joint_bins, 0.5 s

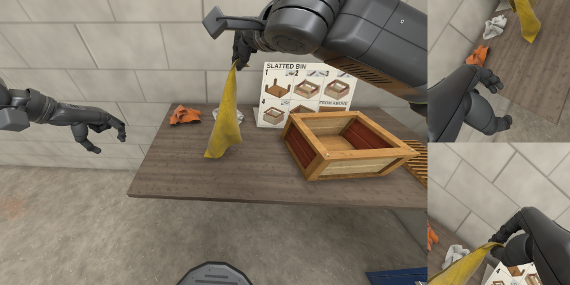R joints 119 30 -75 105 49 -80 66, 581 -38 351, 54 10 -84, 82 16 54, 0, tips 13 36 124, 24 46 124, 8 49 126, -10 43 56, -22 42 51. L joints 79 79 -43 115 99 -78 -1, 438 325 178, 0 0 -100, -80 60 0, 50, tips 15 -15 124, 24 -80 125, 6 -79 125, -10 -40 66, -22 -39 60. Torso joints 183. Base. Head 3 35. Camera 163 6 467, 71 4 -71, 5 -100 -1

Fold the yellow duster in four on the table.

141 132 133 122 131 126 121 0 128 128 128 128 128 128 128 128 128 128 128 128 128 128 128 129 128 128 128 128 127 128 133 128 128 128 128 128 128 128 128 128 128 128 128 128 128 128 127 128 128 128 128 128
